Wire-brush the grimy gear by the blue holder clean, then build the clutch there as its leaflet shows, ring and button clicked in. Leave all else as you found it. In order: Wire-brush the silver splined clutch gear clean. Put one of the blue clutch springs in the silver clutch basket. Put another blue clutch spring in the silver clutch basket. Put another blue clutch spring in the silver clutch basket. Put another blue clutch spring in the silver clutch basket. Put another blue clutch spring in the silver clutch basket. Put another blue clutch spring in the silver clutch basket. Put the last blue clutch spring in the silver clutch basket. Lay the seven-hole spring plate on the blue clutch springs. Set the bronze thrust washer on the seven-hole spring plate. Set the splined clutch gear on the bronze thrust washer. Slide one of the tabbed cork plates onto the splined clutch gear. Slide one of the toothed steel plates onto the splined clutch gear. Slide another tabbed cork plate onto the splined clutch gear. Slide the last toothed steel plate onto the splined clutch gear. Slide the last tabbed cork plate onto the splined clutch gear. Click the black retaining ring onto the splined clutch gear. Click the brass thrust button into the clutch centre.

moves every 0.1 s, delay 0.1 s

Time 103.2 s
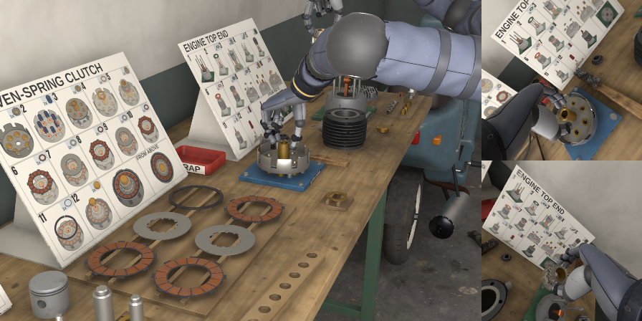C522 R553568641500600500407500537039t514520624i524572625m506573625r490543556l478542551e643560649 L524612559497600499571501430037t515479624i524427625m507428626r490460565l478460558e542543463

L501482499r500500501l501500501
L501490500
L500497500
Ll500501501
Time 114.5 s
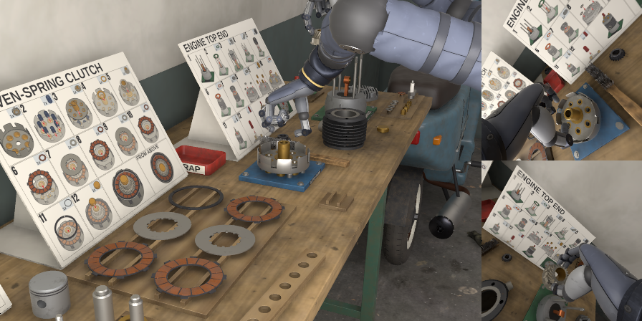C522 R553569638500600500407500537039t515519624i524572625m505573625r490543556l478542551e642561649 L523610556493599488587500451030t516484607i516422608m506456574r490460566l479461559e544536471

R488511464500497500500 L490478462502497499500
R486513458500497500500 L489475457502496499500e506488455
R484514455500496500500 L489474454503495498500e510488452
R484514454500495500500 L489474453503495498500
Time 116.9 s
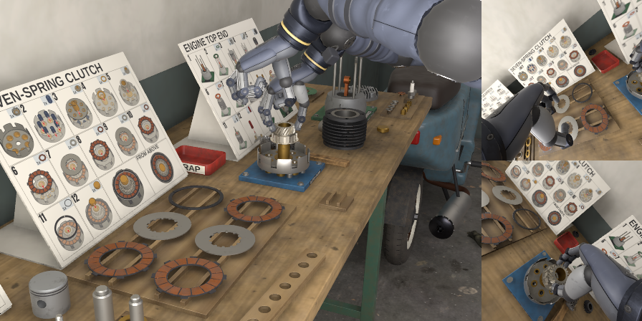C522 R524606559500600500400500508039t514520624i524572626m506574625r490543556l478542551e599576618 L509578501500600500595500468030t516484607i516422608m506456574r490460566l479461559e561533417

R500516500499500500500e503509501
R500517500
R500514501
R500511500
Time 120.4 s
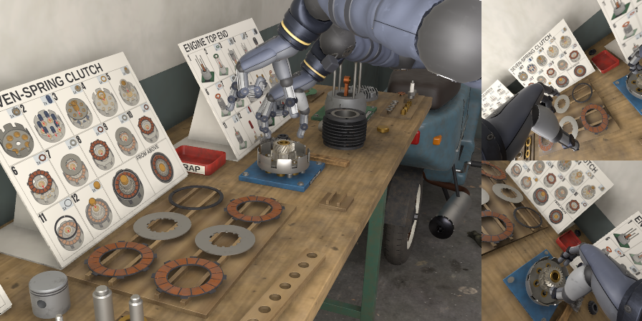C522 R524609559500600498400500508055t515512625i524581626m506582625r490540566l478539559e600578618 L509578501500600500595500468071t515512623i515395623m506456574r490460566l479461559e561533417

R501498501 L500502500t500497501i500503501
R504494507 L498510500500502500500
R507488515500501500500 L496520500500504500500i500503501
R511482522500502500500 L494531499500508500500
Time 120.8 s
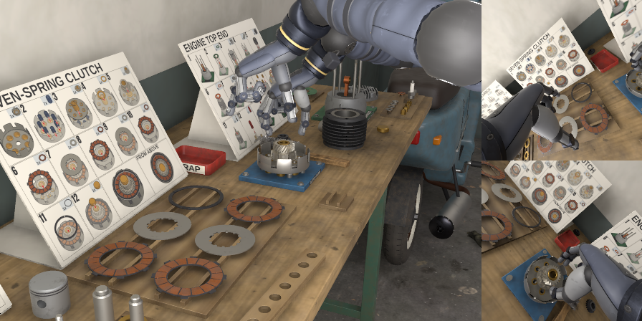C522 R525606562500600498400500509055t515512625i524581626m506582625r490540566l478539559e601577621 L508583501500600500594500465067t515509624i515398625m506456574r490460566l479461559e561535417

R514478527500503500500 L493539499500512500500
R516474531500505500500e517485521 L492544499501515501500e499518494
R517472534500506500500e518483522 L492546499501516501500e498517496
R518471536501506500500 L492544499501515501500e497517498
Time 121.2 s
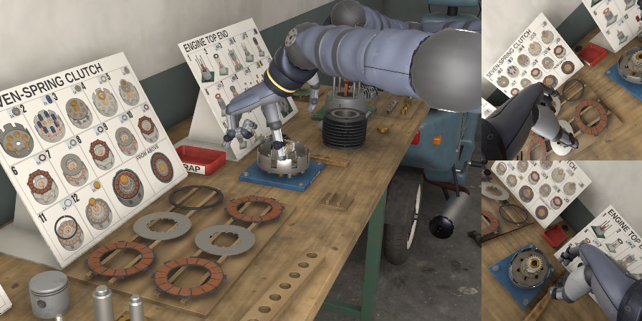C522 R532595575499600498401499516055t515512625i524581626m506582625r490540566l478539559e609572630 L505602501499600500584501446067t515509624i515398625m506456574r490460566l479461559e559543415

R518471536501506499500 L493540499500513500500
R517471536500507499500 L494532499500509500500
R517472535500507499500 L496523500501505501500
R518471535501507500500 L498511500
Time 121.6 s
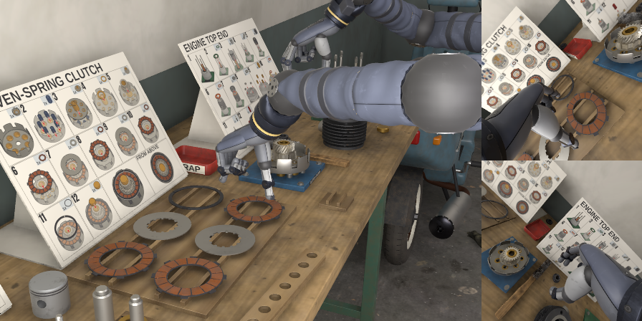C522 R540583591499600499403500526055t515512625i524581626m506582625r490540566l478539559e618566638 L502617501499600501575501434067t515509624i515398625m506456574r490460566l479461559e558549415

R518471536501507500500 L500503499500500500500
R518471536500506499500
R518472535500505499500
R516474531500505500500
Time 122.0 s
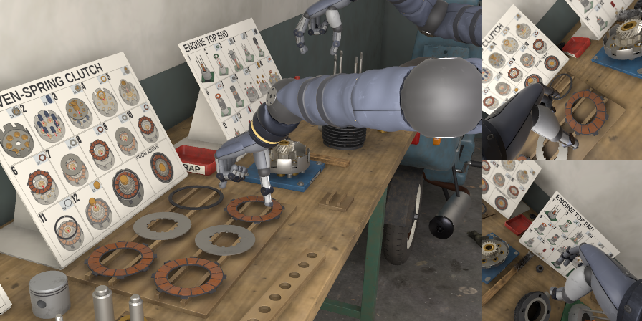C522 R548570607499600500406500535055t515512625i524581626m506582625r490540566l478539559e627560643 L502617500499600501575501434067t515509624i515398625m506456574r490460566l479461559e558549415

R514477527500504500500
R510482522501503499500
R508487516e510491504
R504493509
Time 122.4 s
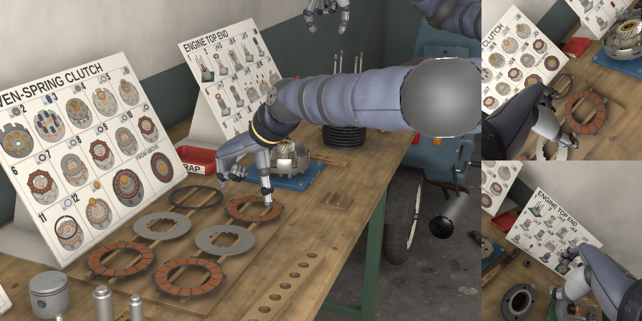C522 R553561617500600500408500539055t515512625i524581626m506582625r490540566l478539559e633556646 L502617500499600501575501434067t515509624i515398625m506456574r490460566l479461559e558549415

hold
R500500500
hold
L500501500
L499507501
L499515502
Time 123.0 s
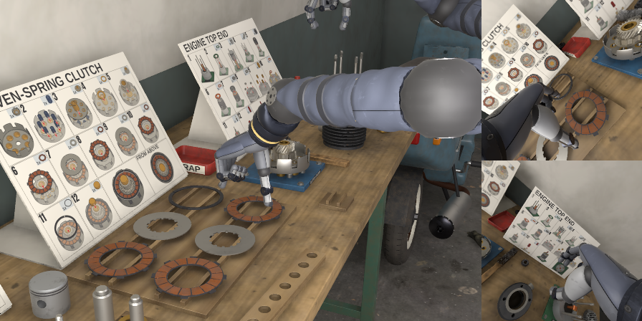C522 R554561618500600500408500539055t515512625i524581626m506582625r490540566l478539559e633556646 L502618500499600501575501434067t515509624i515398625m506456574r490460566l479461559e557550416

L500519502
L500519501e496503505
L500516500
L500510500
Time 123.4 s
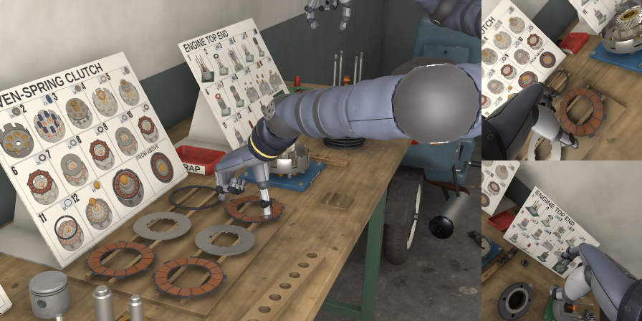C522 R554561618500600500408500539055t515512625i524581626m506582625r490540566l478539559e633556646 L501626501499600500575501434067t515509624i515398625m506456574r490460566l479461559e556552418

L500506500
L500502500
hold
hold
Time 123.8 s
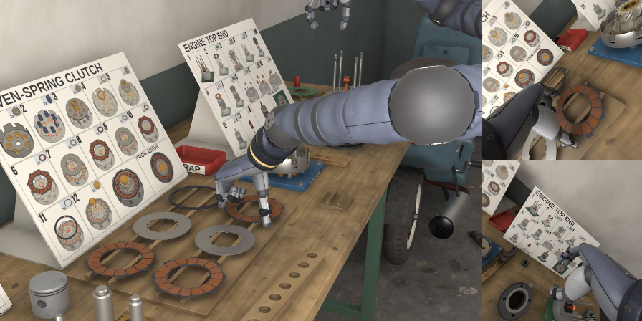C522 R554561618500600500408500539055t515512625i524581626m506582625r490540566l478539559e633556646 L501628501499600501575501434067t515509624i515398625m506456574r490460566l479461559e555552418

L501500500500501500500t500494500i500507500
hold
L500500500t500495500i500506500
Lt500497501i500504501
Lt500488502i500512502m500500498r500500498l500500498
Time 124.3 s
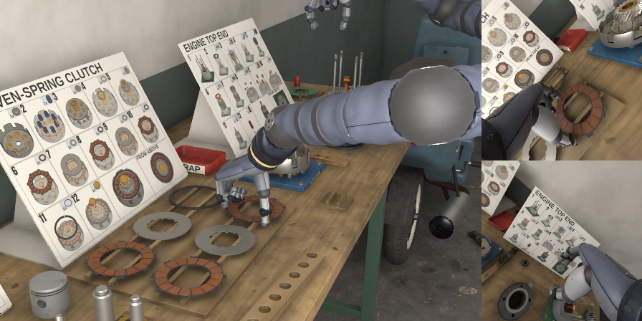C522 R554561618500600500408500539055t515512625i524581626m506582625r490540566l478539559e633556646 L502628501499600501575501433059t515504624i515404625m506456574r490460566l479461559e555552418

Lt501479502i501521502m500500497r500500497
Lt501477501i501523501m500500497l501500497
Lt501477501m500500497r500500497l501499497
Lm500500497r500500497
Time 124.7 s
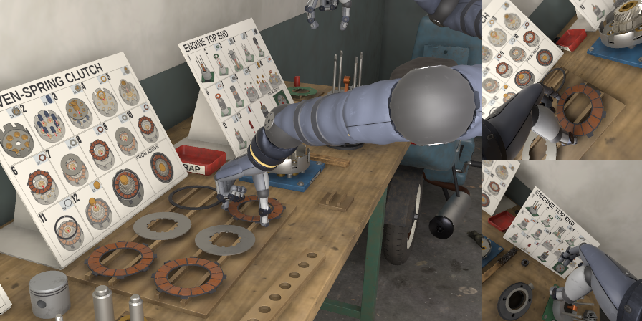C522 R554561618500600500408500539055t515512625i524581626m506582625r490540566l478539559e633556646 L501628501499600501575501433056t515502625i515406626m506456571r490460563l479461557e555552418

Lm500500497l500499498
Lm500500497r500500497l500500498
hold
L500495500m500500497r500499497l500499498
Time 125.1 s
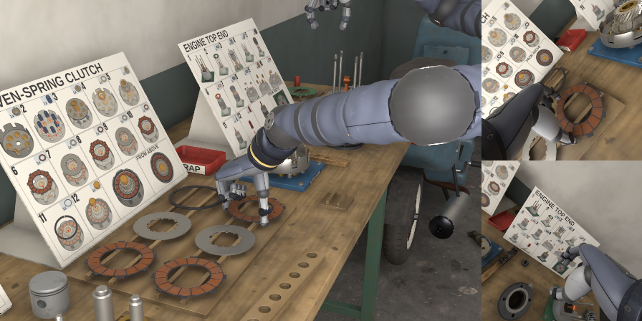C522 R554561618500600500408500539055t515512625i524581626m506582625r490540566l478539559e633556646 L502628501499600501574501433056t515502625i515406626m506456567r490460559l479460553e555552418

L500485500
L501475502500499500500t500477501m500500497r500499498l500499498
L502467505500498500500
L505464514500497500500
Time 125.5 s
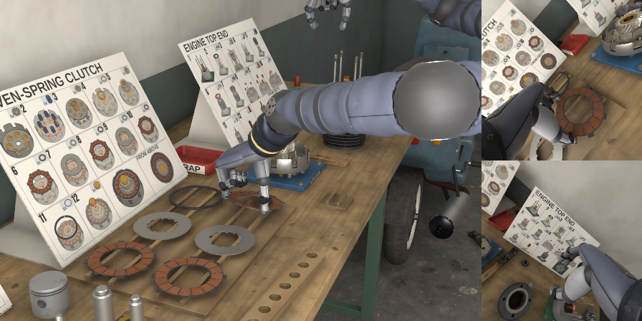C522 R554561618500600500408500539055t515512625i524581626m506582625r490540566l478539559e633556646 L502618502499600501575501434056t515502625i515406626m506456564r490459557l478459551e556549417

L510466525500495500500m500499499r500499499e494482514
L513471534500493500500e490480522
L515479540500493499500e486483531
L516486543499493499500e484486537
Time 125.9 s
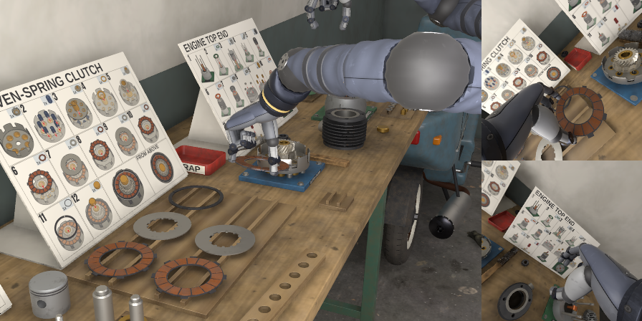C522 R554561618500600500408500539055t515512625i524581626m506582625r490540566l478539559e633556646 L507606516500600501581501442056t515502625i515406626m506455563r490458556l478459551e552542426

L516491544499493500500e485487539
L517496545500493500500e486490543
L517499545500493500500e488492545
L516502542500493500500e490496544
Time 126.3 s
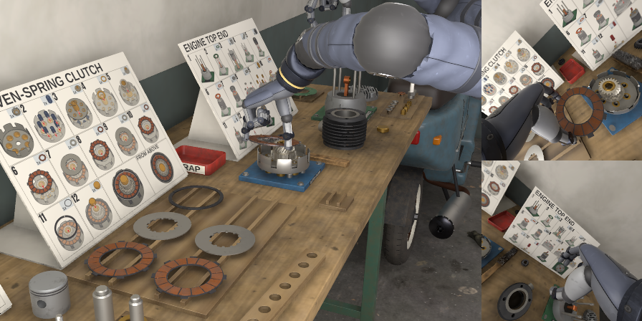C522 R554561618500600500408500539055t515512625i524581626m506582625r490540566l478539559e633556646 L515603536500600500587500451056t515502625i515406626m506455563r490458556l478459551e546537445

L514503537501494500500e494496540
L512505530501496500500e496499534
L509506523500497500500
L506505514500498500500
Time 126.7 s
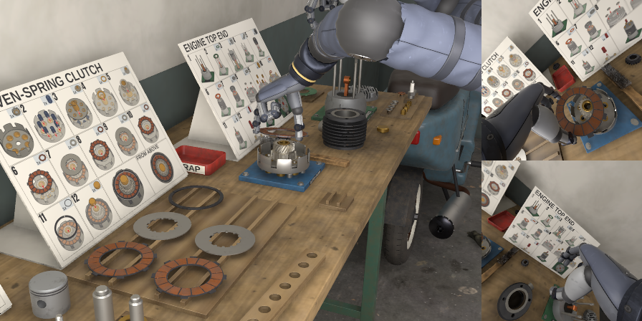C522 R554561618500600500408500539055t515512625i524581626m506582625r490540566l478539559e633556646 L520606550500600500591500458056t515502625i515406626m506455563r490458556l478459551e544537460

hold
L500500500
hold
hold
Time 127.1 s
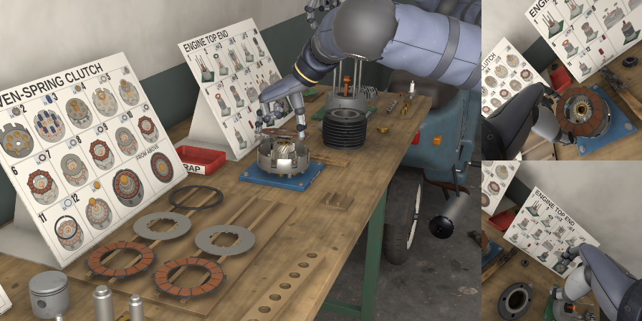C522 R554561618500600500408500539055t515512625i524581626m506582625r490540566l478539559e633556646 L521606551500600500591500458056t515502625i515406626m506455563r490458556l478459551e544537462

R500500500
L500501500
L500507501499499501500
L500513502498498502500
L500516502
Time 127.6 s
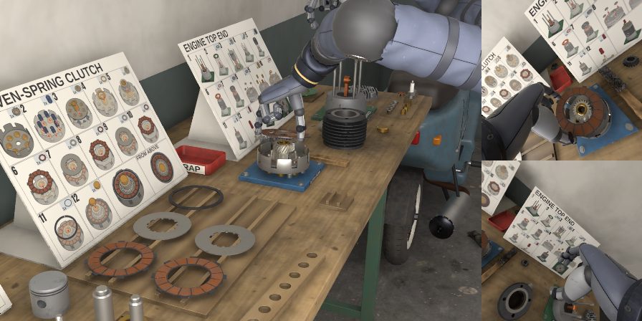C522 R554561618500600500408500539055t515512625i524581626m506582625r490540566l478539559e633556646 L521609551499600499591501459056t515502625i515406626m506455563r490458556l478459551e543538464

L500516501499500501500
L501514500t502477501r499499499l500499500
L501511499
L500506500
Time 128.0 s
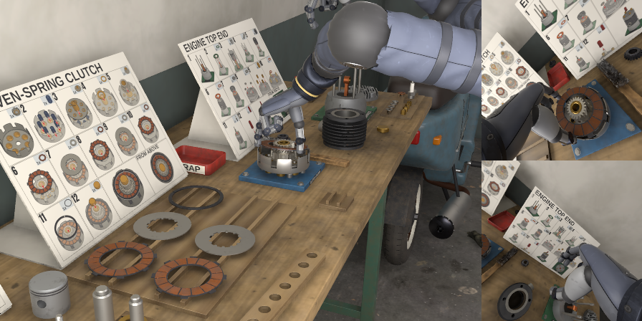C522 R554561618500600500408500539055t515512625i524581626m506582625r490540566l478539559e633556646 L521615552498600497591501460056t515502625i515406626m506455563r490458556l478458551e543542466

L500502500
hold
hold
Lt501483501i500517501
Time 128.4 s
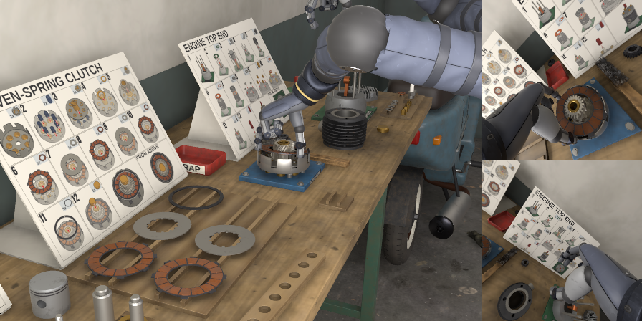C522 R554561618500600500408500539055t515512625i524581626m506582625r490540566l478539559e633556646 L521616552497600498591501459056t515502625i515406626m506455563r489457556l478458551e543542466

Lt500494501i500506501
Lt500501500i500499500
Lt500502500i500498500
Lt500503500i500497500
Li500497500
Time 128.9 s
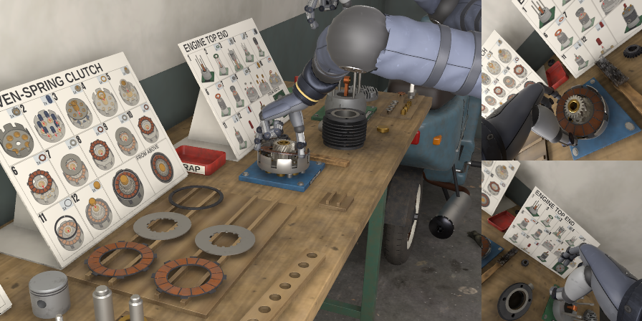C522 R554561618500600500408500539055t515512625i524581626m506582625r490540566l478539559e633556646 L521616552497600498591501459061t515505625i515403626m506455563r489457556l478458551e543542466

Li500497500m500500502r500501501l500501501
Li500498500m500501506r500501502l501502504
L500499500t500501500i500498500r500500505l500501503
L500493500m500500506r500501504l501502505e502492501
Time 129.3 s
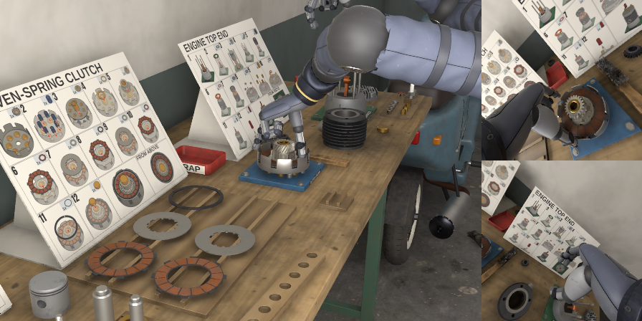C522 R554561618500600500408500539055t515512625i524581626m506582625r490540566l478539559e633556646 L521616552497600498591501460064t515507625i515400625m506456568r490458558l478459554e543542466

L500486500m500500506r500501507l500500503
L500482500l500500503
L500484499r500501504l501500502
L500490500m500500501l501500502
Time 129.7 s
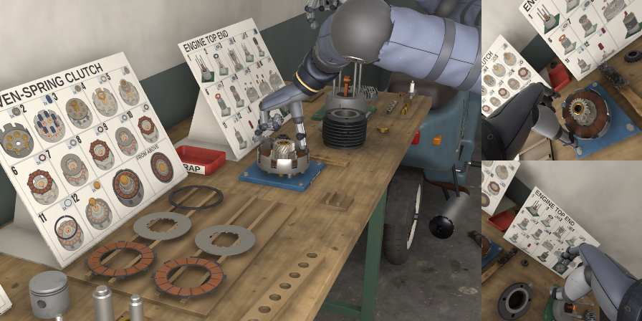C522 R554561618500600500408500539055t515512625i524581626m506582625r490540566l478539559e633556646 L520610552497600498591501460064t515507624i515401626m506456574r490460565l478460558e544538465

hold
Ll500501501
hold
L500500498t500497500i500501500
L498501489t500489500i500509500
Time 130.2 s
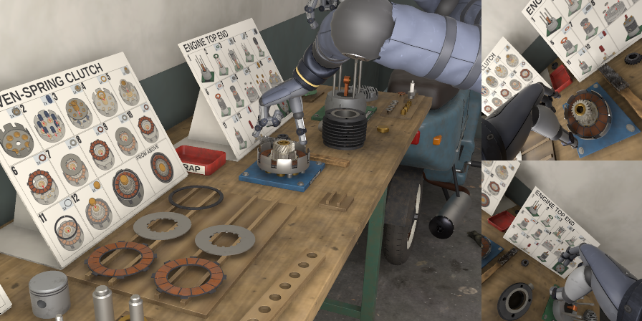C522 R554561618500600500408500539055t515512625i524581626m506582625r490540566l478539559e633556646 L520609552497600498591501460064t515507624i515401626m506456574r490460566l478461559e544537464

L495503477500499500500t500489500
L492504466t500490500
L490505457501499500500t500490500i500507499e504503460
L488506451501499500500t500490500i500509500e508502454
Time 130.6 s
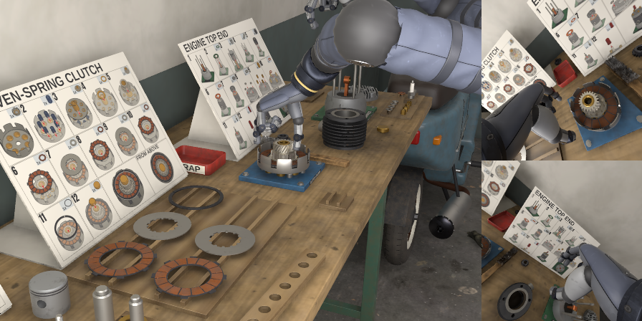C522 R554561618500600500408500539055t515512625i524581626m506582625r490540566l478539559e633556646 L518610540497600498592502460047t515495625i515410626m506456574r490460566l478461559e544539451

L488506449t500491500i500510500e511505452
L488505448500498499500t500491500i500511500e514507452
L488506447501498499500t500500499i500502500e517510454
L487506447501498500500t501492499i501509499m500500499r500499499l501500499e520511455
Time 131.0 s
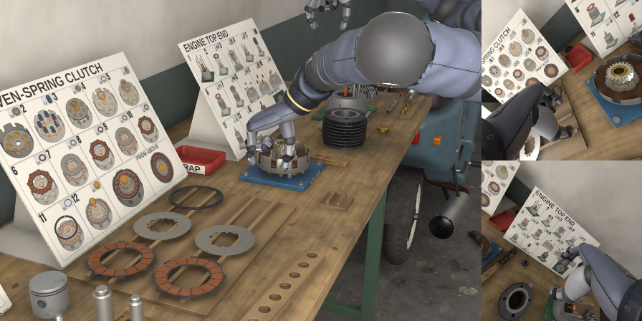C522 R554561618500600500408500539055t515512625i524581626m506582625r490540566l478539559e633556646 L512613517498600499593501463029t515483625i515423626m506456574r490460566l478461559e551542429

L488506448t500498500i500504500m500500501r500500501l501500500e523512456
L488506448500498500500t500497500r500500501e525512459
L488506449t500496499i500505499m500500501r500500501e526513463
L489506452500499500500t500499500i500500499e526516467
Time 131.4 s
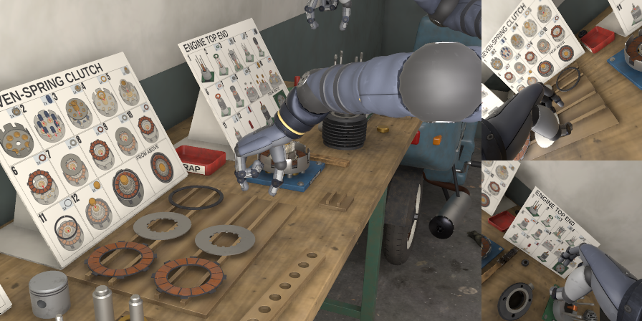C522 R554561618500600500408500539055t515512625i524581626m506582625r490540566l478539559e633556646 L507616494498600500594502465023t515480624i515427626m506457575r490460566l479461559e562547411

L490505457501499500500i500499500e524516473
L491504465e520512479
L494503475
L497502488
